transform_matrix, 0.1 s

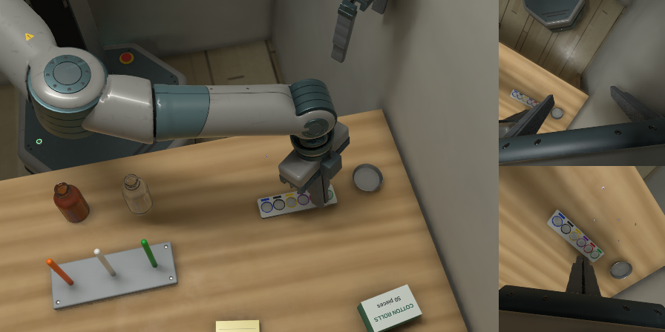R 808 -94 49, 21 0 -98, 9 100 2, 2. L 706 157 210, 0 0 -100, 0 100 0, 128. Camera 948 -514 1013, -26 37 -89, 80 60 1
right matrix: -0.973 0.091 0.214 0.808 0.093 0.996 -0.001 -0.094 -0.213 0.019 -0.977 0.049; gripper: 0.002
left matrix: -1.000 0.001 -0.002 0.706 0.001 1.000 0.002 0.157 0.002 0.002 -1.000 0.210; gripper: 0.128

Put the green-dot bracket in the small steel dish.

right matrix: -0.957 -0.111 0.267 0.823 -0.101 0.994 0.049 -0.055 -0.271 0.020 -0.962 0.050; gripper: 0.004
left matrix: -1.000 0.001 -0.001 0.706 0.001 1.000 0.001 0.157 0.001 0.001 -1.000 0.210
